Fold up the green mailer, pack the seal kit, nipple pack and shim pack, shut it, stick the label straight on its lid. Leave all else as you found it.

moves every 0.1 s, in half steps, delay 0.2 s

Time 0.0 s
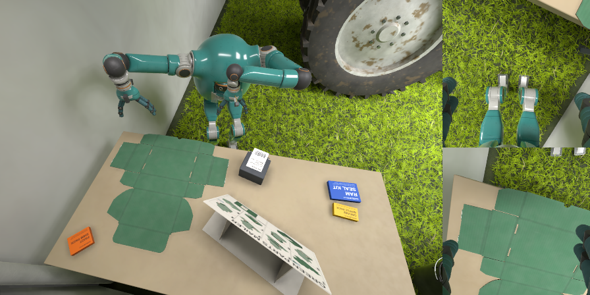C556 R404670412500600501599500514126t500425646i512574647m488574647e376644473 L515691436500600500401500486126t500575645i512426647m488426647e590643437

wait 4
Re501492504
hold
R502502500
hold
hold
Re503494504
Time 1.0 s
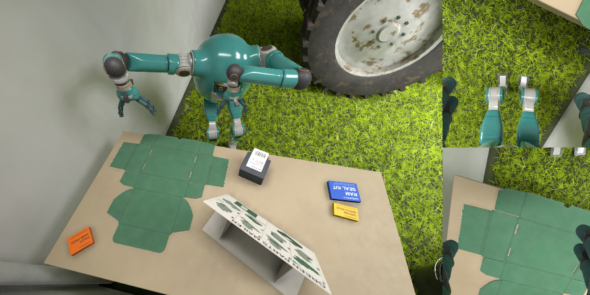C556 R404670412500600501599500514126t500425646i512574647m488574647e376643473 L515691436500600500401500485126t500575645i512426647m488426647e590643437

hold
hold
hold
R500500498e503494504
Re501492504
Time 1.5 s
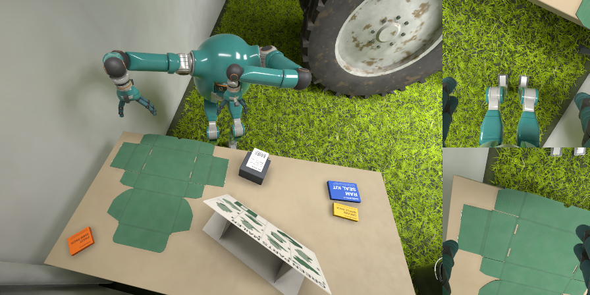C556 R404670412500600501599500514126t500425646i512574647m488574647e377642474 L515691436500600500401500486126t500575645i512426647m488426647e590643437

R500502500
hold
Rt500503500i500497500m500497500 L500500500t500497500i500503500m500503500
R500492500t500512500i500489500m500489500 L500490500t500488500i500512500m500512500
R500480500i500489500m500489500 L500480500t500488500i500512500m500512500
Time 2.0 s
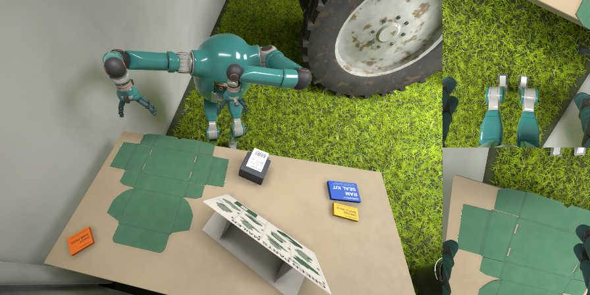C556 R404670412500600500599500514126t500425646i512574647m488574647e377641474 L515691436500600500401500485126t500575645i512426647m488426647e590643437

R500476500t500510499i500490499m500490499 L500476500t500490500i500511500m500511500
R500480500t500507499i500490499m500490499 L500478500t500493500i500511500m500511500
R500490500t500506500i500489500m500489500 Lt500494500i500511500m500511500
Rt500506500i500488500m500488500 L500496500t500495500i500511500m500511500
R500500500t500506500i500487500m500487500 Lt500494500i500511500m500511500
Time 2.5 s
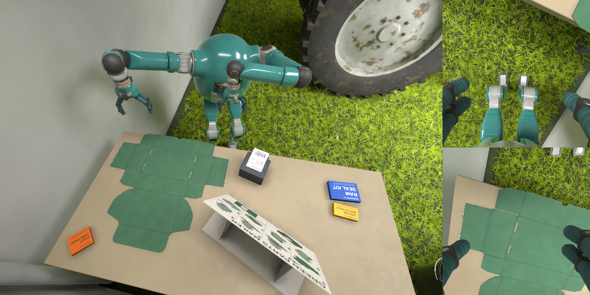C556 R404665412500600500599500514098t500441645i512556646m488556646e378640473 L515686436500600500401500486098t500559646i512444647m488444647e589640438

Rt500507500i500488500m500488500 Lt500493500i500511500m500511500
Rt500508500i500488500m500488500 Lt500492500i500511500m500511500
Rt500509500i500488500m500488500 Lt500491500i500512500m500512500
Rt500509500i500488500m500488500 Lt500491500i500512500m500512500
Rt500509500i500495500m500495500 Lt500491500i500505500m500505500
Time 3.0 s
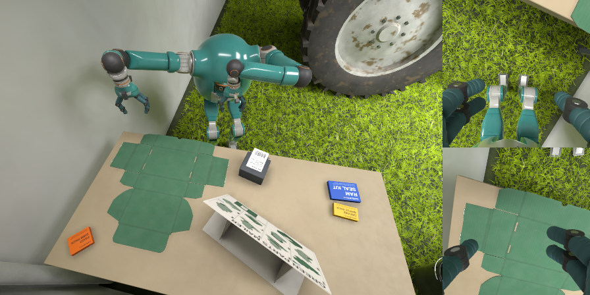C556 R404665412500600500599500514073t500450646i512540647m488540647e378640473 L515686436500600500401500486074t500551646i512459647m488459647e589640438

R500494500t500510500i500495500m500495500e500492502 L500492500t500491500i500506500m500506500e498500500
R500482500t500512500e499480504 L500480500t500489500e496494499
R500466502498500500500t500502500e501464504 L500466500498500500500t500499499i500502499m500502499e496482501
R500454502t500509498i500491498m500491498e503454506 L500456500t500493498i500507498m500507498e496470503
R500444502t500502500i500499500m500499500e505446505 L500446502t500496500i500501500m500501500e495462507
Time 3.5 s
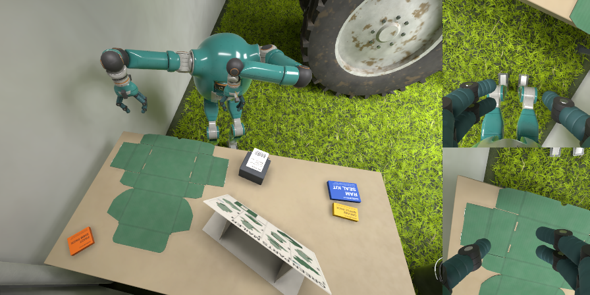C556 R403663412500600500599500514047t500465646i512529647m488529647e378638473 L515683436500600500401500486049t500536646i512471647m488471647e589640438

R500446502t500509498i500495499m500495499e505444507 L500448502500500500500t500495500e497460508
R500450502t500501501i500504501m500504501e505440511 L500450500i500500501m500500501e499456510
R500450500498500500500e504436513 L500452500498500500500t500498500i500499500m500499500e498454512
R500450500e504434517 L500452500e500452514
R500454502e506430519 L500452502e500450516
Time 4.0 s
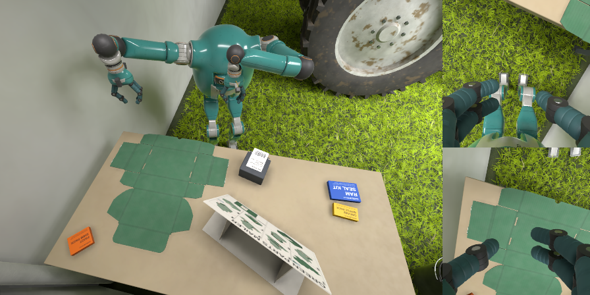C556 R403649413500600500599500514035t500473644i512524646m488524646e379624475 L515669436500600499401500486040t500530645i512473647m488473647e588629439

R500452502e509424521 L500452502e499448520
R500452502e511420522 L500454502e499448522
R500456502498502500500e515416526 L500458500e499450524
R500460502e519414527 L500460500e499454526
R500462500500500500500e527410524 L500464500e498458528
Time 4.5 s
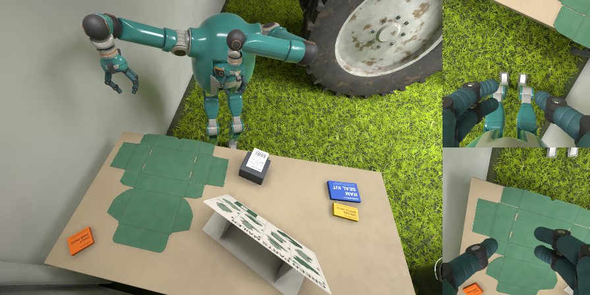C556 R403634413501600499599500514040t500471646i512528647m488528647e382599481 L515654437501600498401500486039t500529645i512473647m488473647e588612446

R500472498502500500500e540404521 L500470498e498460532
R501484496502500500500e548406519 L502484498502500500500e497468534
R499498494504500501500e544432506 L503498496504500501500e497488524
R499506494e527470498 L501506496e499504508
hold
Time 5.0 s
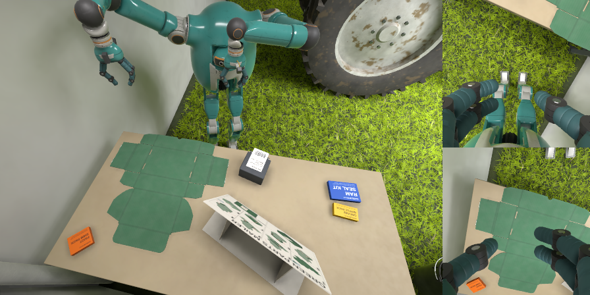C556 R404626413500600499599500514040t500471646i512528647m488528647e390578486 L515647437501600499401500486039t500529645i512473647m488473647e587604453

R500498498
hold
hold
L500498502
L498500502502500502500
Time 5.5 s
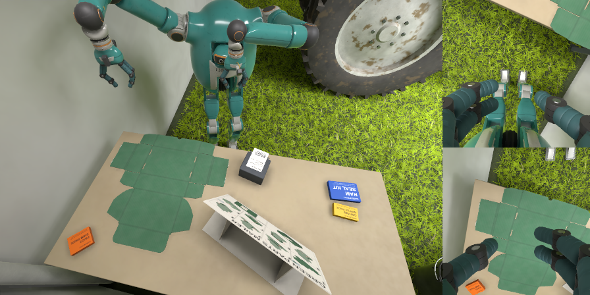C556 R403628412500600501599500514040t500471646i512528647m488528647e394574486 L515648436500600500401500486039t500529645i512473647m488473647e587604453

L495502507505498507500
L490502515511498510500e510502501
L487502520514498514500e512500504
L482502526518498519500e516504504
L478500531521496523500e518508504
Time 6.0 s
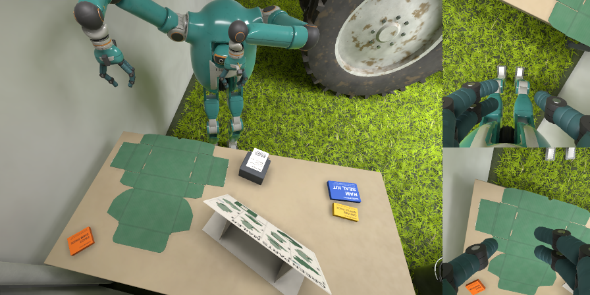C556 R404628412500600501599500514040t500471646i512528647m488528647e393575486 L514648438496600505401497485039t500529645i512473647m488473647e588605453

L473496535525492526500e522512505
L469490536530490530500e525512507
L467482536534488535500e529512510
L465474536535484539500e531516510
L462462531539480542500e533518510
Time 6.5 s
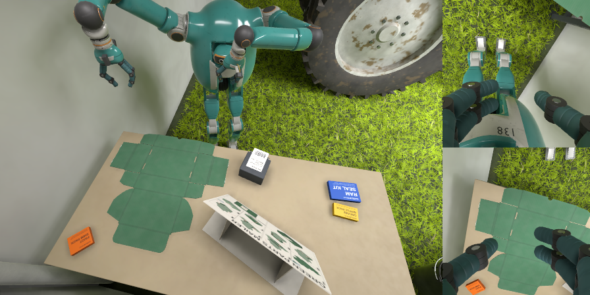C556 R404627412500600500599500514040t500471646i512528647m488528647e393575486 L507648447473593525405479477039t500529645i512473647m488473647e593608455

L463450523543474542500e535518513
L464440511547470545500e536520515
L468432496548466545500e538520517
L477428477551460543500e540522519
L485424458553454543500e541522522
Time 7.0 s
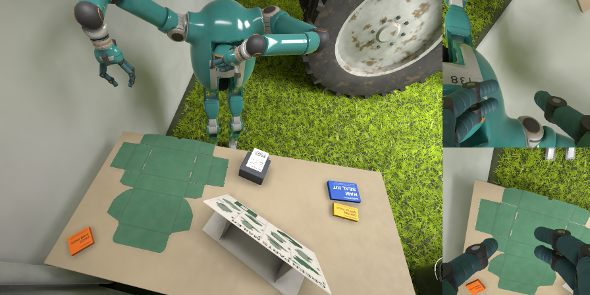C556 R404627412500600500599500514040t500471646i512528647m488528647e393575486 L495633454431556545429460442039t500529645i512473647m488473647e604613459

L496424437555450542500e541522526
L511434415559446538500e541522526
L528446397562442537500e540520530
L544468381564438531500e540522530
L561486373565438527500e538518531
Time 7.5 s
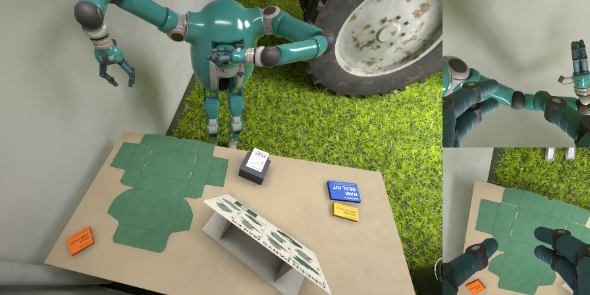C556 R404627412500600500599500514040t500471646i512528647m488528647e393575486 L493613437402505521479483404039t500529645i512473647m488473647e615618466

L578516371568438521500e538520533
L591542377568436517500e538518535
L602566388571438514500e535516537
L609592406573442510500
L600594429566446503500
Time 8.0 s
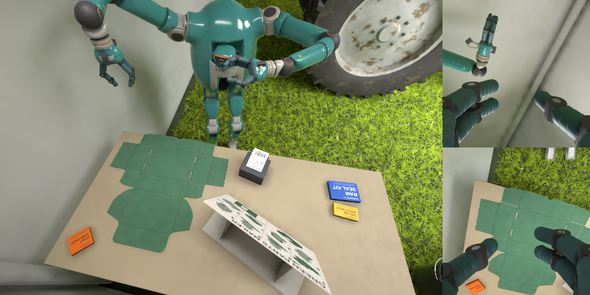C556 R404627412500600500599500514040t500471646i512528647m488528647e393575486 L511613405407489465528539412039t500529645i512473647m488473647e623622473

L582594448555452493500e516508518
L567592467549460482500e507508509
L560598486547470478500e505506505
L558598504546476476500e505502505
L556598520548480476500e503504504
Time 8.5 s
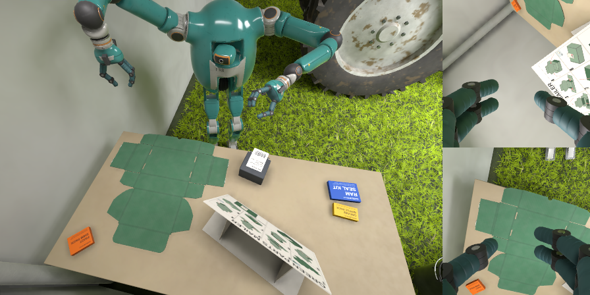C556 R404627412500600500599500514040t500471646i512528647m488528647e393574486 L536640385434523428560574468039t500529645i512473647m488473647e629624479

L550584533545484478500e503500506
L543578542543488478500e501500504
L538572549543492480500e502502502
L531562553539496483500e502500502
L529554552536500485500e502500502
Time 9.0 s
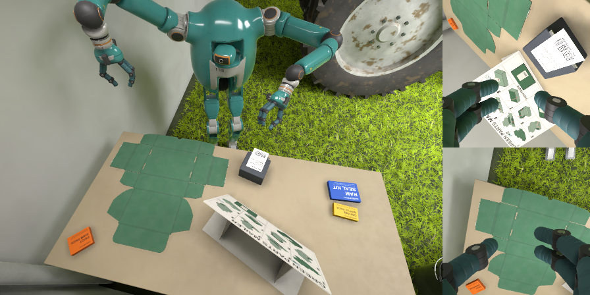C556 R404627412500600500599500514040t500471646i512528647m488528647e393574486 L551666392455564438577563510039t500529645i512473647m488473647e630625481

L527546552532502484500e502500500
L524538548530502486500
L518530543526504489500
L516520532519504492500
L511516526513502494500
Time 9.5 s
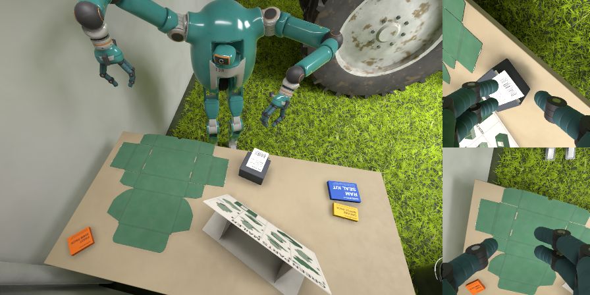C556 R404628412500600501599500514040t500471646i512528647m488528647e393575486 L559681406467587463585545529039t500529645i512473647m488473647e631625482

L508510517509502495500
hold
L500500500502500500500
hold
L500500500
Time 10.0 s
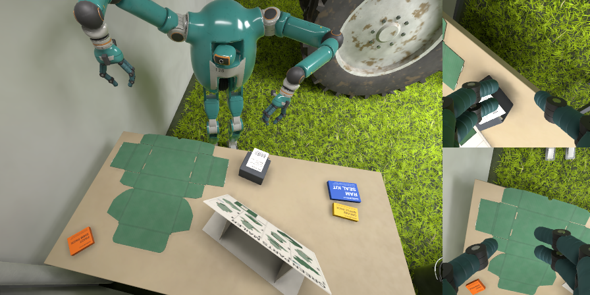C556 R404627412500600500599500514040t500471646i512528647m488528647e393575486 L562685413471592473587537531039t500529645i512473647m488473647e631625482

hold
hold
R502500500500498498500
R504502501499496494500
R508504501497494490500e495500507
R512506502498492486500e495500509
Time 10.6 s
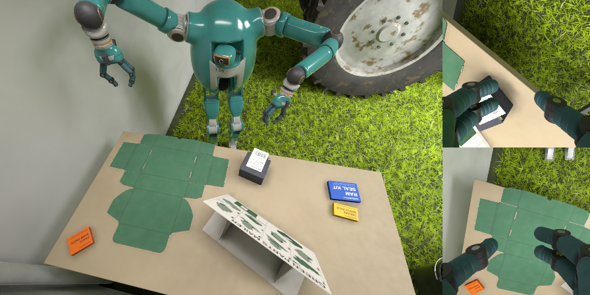C556 R404627412501600500599499515040t500471646i512528647m488528647e393575486 L562685413470592474587537531039t500529645i512473647m488473647e631625482

R514506502496490481500e491504509
R518508500495486477500e487508510
R522506499491484475500e482512514
R526506499488482470500e480512515
R529504498486482466500e478516515
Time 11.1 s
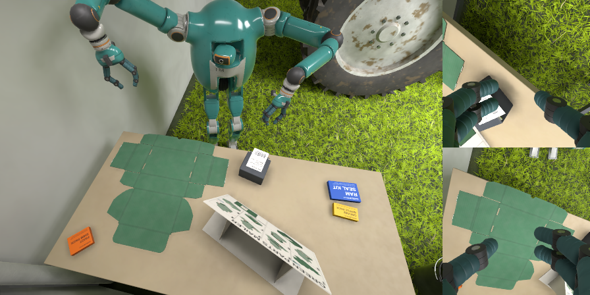C556 R408629412518598497595483525040t500471646i512528647m488528647e391576488 L562685413470592474587537531039t500529645i512473647m488472647e631625482

R531496496483482461500e477516519
R533496492479482459500e476522515
R536490489476482456500e474526515
R534484486472484454500e472530514
R531478482466488451500e474528517
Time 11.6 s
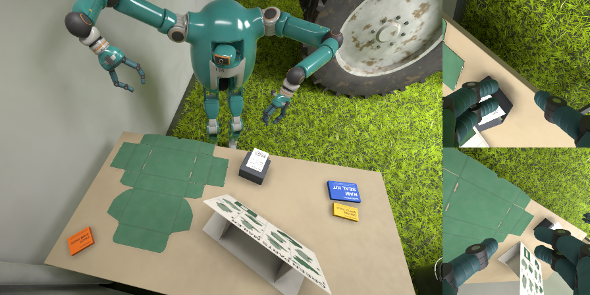C556 R419628410555582487577456547040t500471646i512528647m488528647e384582493 L562685413470592474587537531039t500529645i512473647m488472647e631625482

R527476477464492451500e472536514
R522468473462498451500e472540512
R516466468460502450500e472544510
R507466463458508452500e473546506
R496470457460516452500e475550505
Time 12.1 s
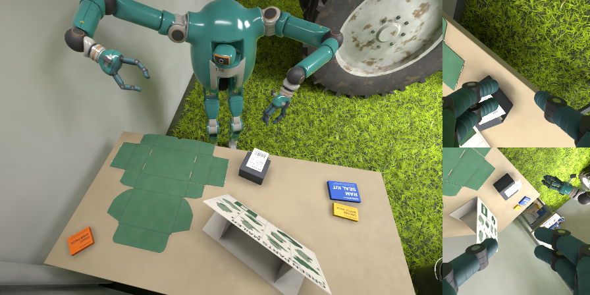C556 R426621404583547470553447566040t500471646i512528647m488528647e378589496 L562685413470592474587537531039t500529645i512473647m488472647e631625482

R486474452464522455500e478552501
R481484447469528458500e478554495
R475496442473532460500e481558491
R474510440480536465500e485558488
R474534440490540470500e490556485
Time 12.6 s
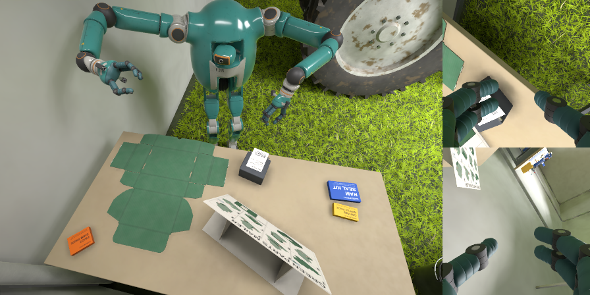C556 R423613391584497446546451574040t500471646i512528647m488528647e371602497 L562685413470592474587537531039t500529645i512473647m488473647e631625482

R478554439499540476500e492554481
R488574440509536481500e501554476
R502592442516532486500e504552470
R519608448525528493500e509552465
R541630453536520501500e513554459
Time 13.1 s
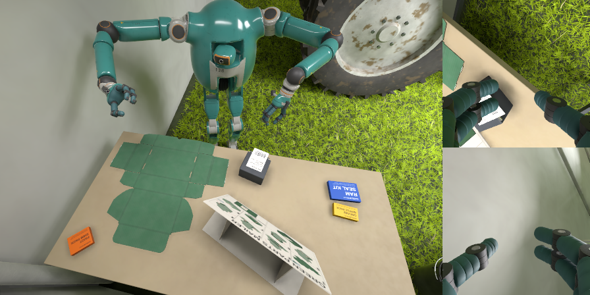C556 R418627374558479421557442558040t500471646i512528647m488528647e369618491 L562685413470592474587537531039t500529645i512473647m488472647e631625482

R564644458543512508500e518552454
R585650467548500517500e528548443
R594640476549488523500e535540438
R589614484545482528500e538528439
R578598490540478530500e540520439
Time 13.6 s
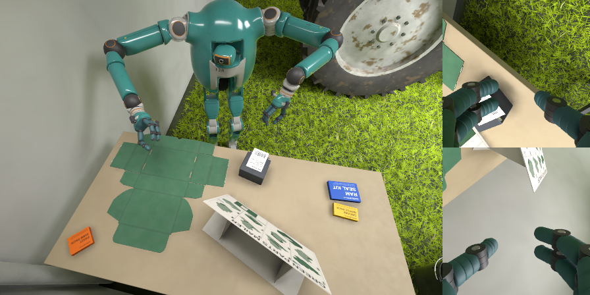C556 R434665363549513414566430527040t500471646i512528647m488528647e374632479 L562685413470592474587537531039t500529645i512473647m488473647e631625482

R564570490534476529500e542508443
R553556493533474527500e542502445
R543540496531474526500e543496447
R538534501529476526500
R532518502525478526500
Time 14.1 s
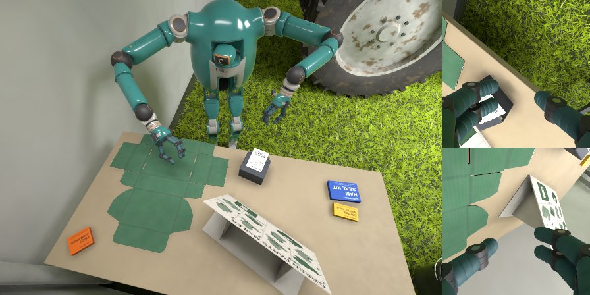C556 R453688361557553438578441521040t500471646i512528647m488528647e385637463 L562685413470592474587537531039t500529645i512473647m488472647e631625482

R527516508525478524500
R523506509523478521500
R520500513522478519500
R520496515520478519500
R518490517518480517500e538476469
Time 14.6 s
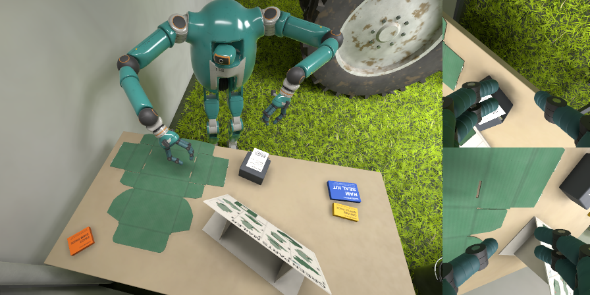C556 R461692363554577465584453527040t500471646i512528647m488528647e397635451 L562685413470592474587537531039t500529645i512473647m488473647e631625482

R514486516516482516500e536474473
R512484516516482514500e533478476
R510484515515484512500e531482480
R508484513513486510500
R507480511511488510500
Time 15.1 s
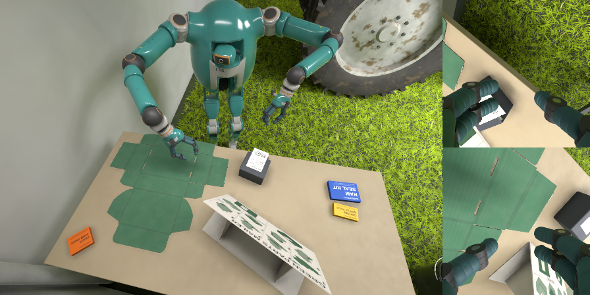C556 R465690369547588489585460535040t500471646i512528647m488528647e407630444 L562685413470592474587537531039t500529645i512473647m488473647e631625482

R506488513509490507500
R505488511507492507500
R503490508505494505500
R501492504504496503500
R502494502502498502500
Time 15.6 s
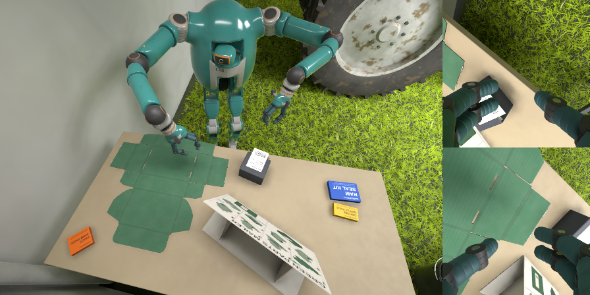C556 R467685372541591501584463540040t500471646i512528647m488528647e413626440 L562685413470592474587537531039t500529645i512473647m488473647e631625482

hold
hold
hold
B502500497
B508500489
B516500476
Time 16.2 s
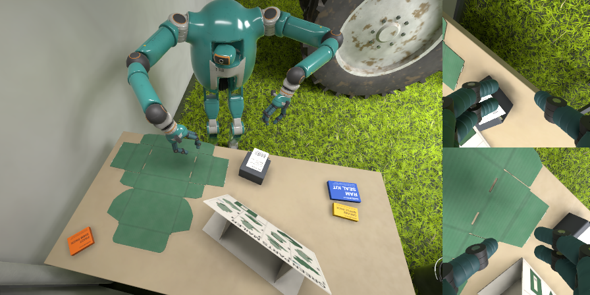C556 R467685372539592502584463541040t500471646i512528647m488528647e414625439 L562685413470592474587537531039t500529645i512473647m488472647e631625482

R499504496 B526500462
B534500450
B541500441
B546500434
B549499428
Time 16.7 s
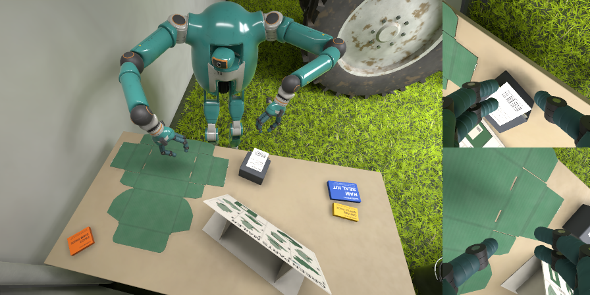C556 R452684367539592498588463532040t500471646i512528647m488528647e406625440 L550685397468592477590537522039t500529645i512473647m488473647e626625458

B550498426
B550498427
B548499430
B545499434
B539500442
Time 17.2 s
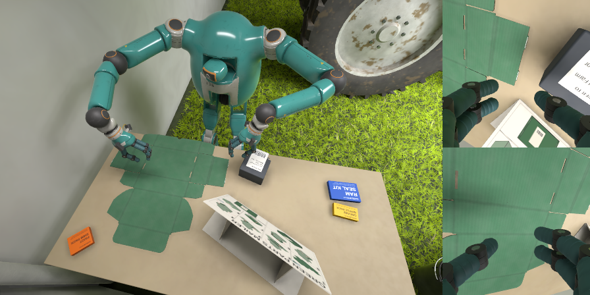C556 R412685361537592487593463507040t500471646i512528647m488528647e387625443 L515685363463592487593537497039t500529645i512473647m488473647e604625402

B532500453
B524500465
B515500478
B506500491
hold
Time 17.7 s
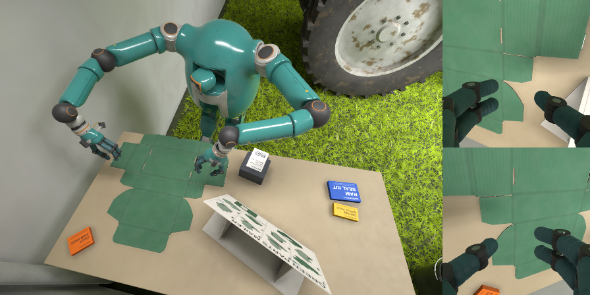C556 R382685363534592480592463488040t500471646i512528647m488528647e374625448 L483685344461592494590537478039t500529645i512473647m488472647e579625365

hold
R500540500 L498536502 B500500499
R500584498 L494574499
R500604500500498500500 L492592501
R500594500 L494584499
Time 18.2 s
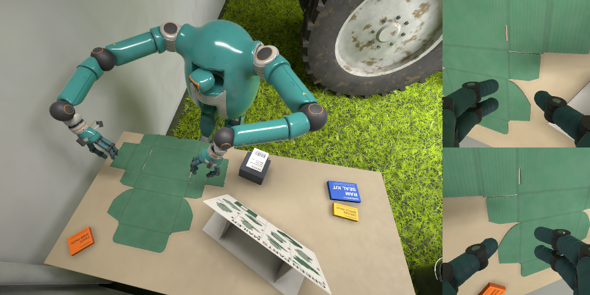C556 R380687364534592479592463487040t500471646i512528647m488528647e373627449 L480687344461592494590537477039t500529645i512473647m488472647e576626362

R500594502500498500500 L496584503498498500500
R500590500e522544483 L496578503
R500558500e513524490 L496550501
R500520500
hold
